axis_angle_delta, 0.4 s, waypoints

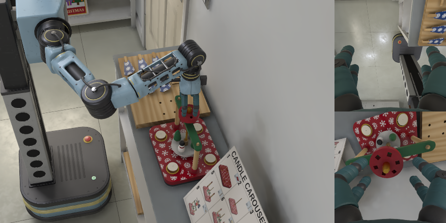R 477 -432 272, 2 0 -100, 17 99 0, 71, tips 18 -44 131, 19 43 131, -19 43 131, -19 -44 131. L 402 254 320, 0 0 -100, 0 -100 0, 112, tips 19 66 131, 19 -66 131, -19 -66 131, -19 66 131. Base. Camera 125 -1450 1475, 17 63 -76, 97 -22 4

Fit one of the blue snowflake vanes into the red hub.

right position: -3.4 12.6 -0.1; rotation: 0.01 -0.36 0.93 22.7; gripper: 7.1; thumb: 0.0 0.0 0.0; index: 0.0 0.0 0.0; middle: 0.0 0.0 0.0; ring: 0.0 -0.1 0.0
left position: 0.0 0.0 0.0; rotation: -0.78 -0.62 -0.01 0.1
base: 0.0 0.0 0.0
